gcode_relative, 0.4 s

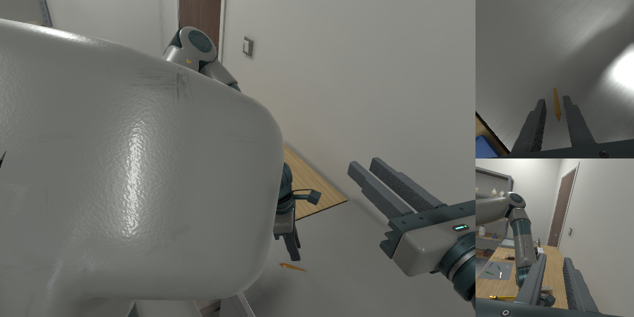R 453 122 470, 24 97 -7, 97 -24 8, 30. L 516 246 78, 30 -26 -92, -65 -76 0, 30. Base. Camera 79 -75 726, 45 68 -58, 87 -49 10

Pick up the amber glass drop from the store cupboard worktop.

T2 G91 G1 X6.6 Y-6.0 Z-40.3 A0.1 B-0.5 C-0.7 S19.2
